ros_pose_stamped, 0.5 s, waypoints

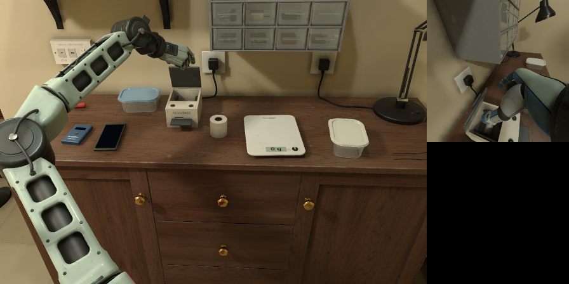R 795 527 207, 47 47 -75, 70 -71 0, 42, tips 13 2 105, 12 76 105, 6 37 63, -8 34 55, -18 33 50. Camera 164 -359 658, 53 62 -58, 75 -66 -2
pose: {position: {x: 0.7952, y: 0.5272, z: 0.2068}, orientation: {x: -0.864, y: -0.356, z: -0.329, w: 0.135}}
gripper: {position: 0.0415}
thumb: {thumb_x: 0.0130, thumb_y: 0.0022, thumb_z: 0.1047}
index: {index_x: 0.0121, index_y: 0.0760, index_z: 0.1054}
middle: {middle_x: 0.0056, middle_y: 0.0366, middle_z: 0.0625}
ring: {ring_x: -0.0083, ring_y: 0.0337, ring_z: 0.0553}
little: {little_x: -0.0181, little_y: 0.0329, little_z: 0.0497}

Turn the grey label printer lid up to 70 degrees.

pose: {position: {x: 0.7347, y: 0.4671, z: 0.2185}, orientation: {x: -0.865, y: -0.355, z: -0.328, w: 0.134}}
gripper: {position: 0.0421}
thumb: {thumb_x: 0.0128, thumb_y: 0.0022, thumb_z: 0.1046}
index: {index_x: 0.0122, index_y: 0.0756, index_z: 0.1054}
middle: {middle_x: 0.0056, middle_y: 0.0367, middle_z: 0.0618}
ring: {ring_x: -0.0083, ring_y: 0.0336, ring_z: 0.0553}
little: {little_x: -0.0180, little_y: 0.0330, little_z: 0.0498}
